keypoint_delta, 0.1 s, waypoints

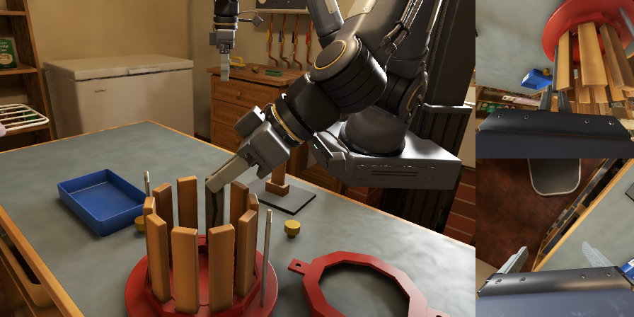R -31 158 991, 0 100 0, -1 0 -100, 110. L -23 221 433, -70 71 13, -19 0 -98, 11. Base. Camera 1180, 1 40 92, 100 -3 0

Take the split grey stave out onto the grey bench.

R500500501500500499500500499 L499484502504501510500501488 B500500500
